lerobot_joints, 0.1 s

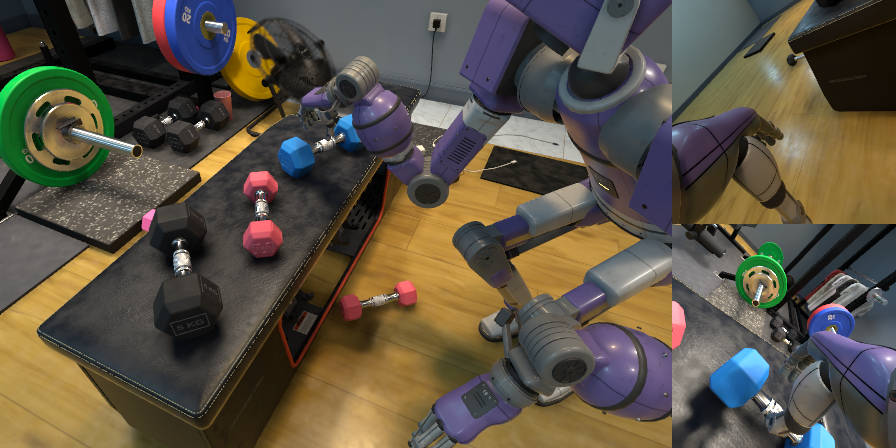R joints 61 10 32 132 -29 -106 5, 453 -485 546, -10 -26 -96, 50 -85 18, 50, tips 15 14 124, 21 79 125, 4 79 126, -13 80 122. L joints 33 26 -6 134 11 -78 23, 479 210 390, 0 0 -100, -100 0 0, 96, tips 15 12 123, 21 -106 124, 4 -106 125, -13 -107 122. Torso joints 12. Camera 737 395 1052, -27 -70 -66, -94 35 0
{"right_j1.pos": 61.4, "right_j2.pos": 9.7, "right_j3.pos": 31.7, "right_j4.pos": 131.7, "right_j5.pos": -29.3, "right_j6.pos": -105.7, "right_j7.pos": 4.6, "right_grip.pos": 52, "right_thumb_x.pos": 15.3, "right_thumb_y.pos": 14.2, "right_thumb_z.pos": 124.2, "right_index_x.pos": 21.0, "right_index_y.pos": 79.4, "right_index_z.pos": 125.3, "right_middle_x.pos": 4.4, "right_middle_y.pos": 79.4, "right_middle_z.pos": 125.6, "right_ring_x.pos": -12.6, "right_ring_y.pos": 79.8, "right_ring_z.pos": 121.6, "left_j1.pos": 32.8, "left_j2.pos": 25.9, "left_j3.pos": -6.5, "left_j4.pos": 134.0, "left_j5.pos": 10.5, "left_j6.pos": -78.5, "left_j7.pos": 22.6, "left_grip.pos": 100, "left_thumb_x.pos": 15.1, "left_thumb_y.pos": 12.0, "left_thumb_z.pos": 123.1, "left_index_x.pos": 21.1, "left_index_y.pos": -105.7, "left_index_z.pos": 124.2, "left_middle_x.pos": 4.0, "left_middle_y.pos": -106.2, "left_middle_z.pos": 125.3, "left_ring_x.pos": -12.5, "left_ring_y.pos": -106.9, "left_ring_z.pos": 121.5, "t1.pos": 11.8}

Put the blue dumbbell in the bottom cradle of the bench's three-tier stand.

{"right_j1.pos": 59.1, "right_j2.pos": 8.5, "right_j3.pos": 38.6, "right_j4.pos": 131.6, "right_j5.pos": -28.1, "right_j6.pos": -101.6, "right_j7.pos": 8.7, "right_grip.pos": 53, "right_thumb_x.pos": 15.2, "right_thumb_y.pos": 14.3, "right_thumb_z.pos": 124.3, "right_index_x.pos": 21.0, "right_index_y.pos": 78.9, "right_index_z.pos": 125.0, "right_middle_x.pos": 4.4, "right_middle_y.pos": 79.3, "right_middle_z.pos": 125.6, "right_ring_x.pos": -12.6, "right_ring_y.pos": 80.4, "right_ring_z.pos": 121.7, "left_j1.pos": 32.8, "left_j2.pos": 25.9, "left_j3.pos": -6.5, "left_j4.pos": 134.0, "left_j5.pos": 10.5, "left_j6.pos": -78.5, "left_j7.pos": 22.6, "left_grip.pos": 100, "left_thumb_x.pos": 15.1, "left_thumb_y.pos": 12.0, "left_thumb_z.pos": 123.1, "left_index_x.pos": 21.1, "left_index_y.pos": -105.6, "left_index_z.pos": 124.2, "left_middle_x.pos": 4.0, "left_middle_y.pos": -106.2, "left_middle_z.pos": 125.3, "left_ring_x.pos": -12.5, "left_ring_y.pos": -106.9, "left_ring_z.pos": 121.5, "t1.pos": 11.8}
